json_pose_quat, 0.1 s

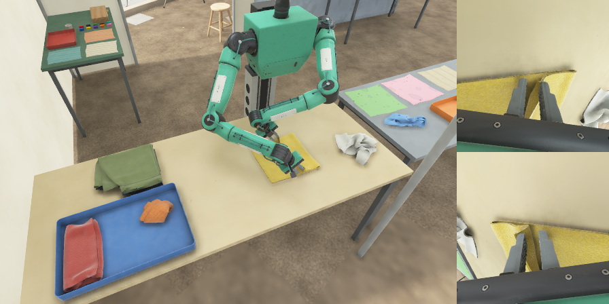R 600 -117 812, -1 62 -79, 0 -79 -62, 18. L 343 -124 814, -1 60 -80, 0 80 60, 18. Base. Camera 1335 -742 1870, -66 23 -72, 34 94 -2
{"right": {"position": [0.600, -0.117, 0.812], "rotation": [0.326, -0.945, -0.003, 0.003], "gripper": 0.018}, "left": {"position": [0.343, -0.124, 0.814], "rotation": [0.005, 0.002, -0.950, -0.314], "gripper": 0.018}, "base": [0.000, 0.000, 0.000]}

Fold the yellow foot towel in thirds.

{"right": {"position": [0.601, -0.138, 0.815], "rotation": [0.286, -0.958, -0.004, 0.002]}, "left": {"position": [0.344, -0.144, 0.815], "rotation": [0.004, 0.002, -0.965, -0.264]}}
